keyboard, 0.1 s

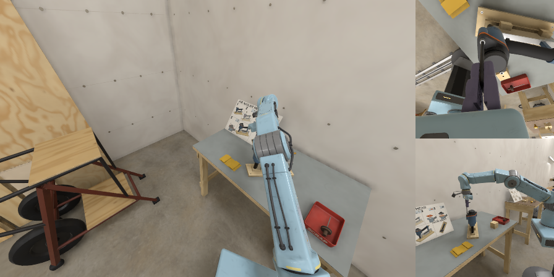R 297 492 639, 0 100 -1, 92 0 40, 4. Camera 1582, 0 63 78, 100 0 0

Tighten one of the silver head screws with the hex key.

> a1 e11 x4
